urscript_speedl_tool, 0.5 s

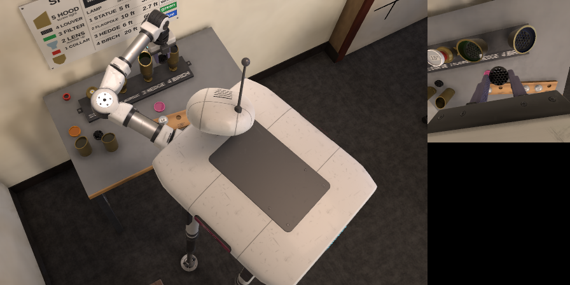R -141 1501 1053, 0 100 0, 86 0 52, 40. Base. Camera 1719, 4 91 41, 100 -5 0

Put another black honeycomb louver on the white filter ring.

speedl(in_tool([0.086, -0.239, -0.075, 0.00, 0.00, 0.00]), a=5)
rq_move(175)
set_base([0.000, 0.000, 0.000])
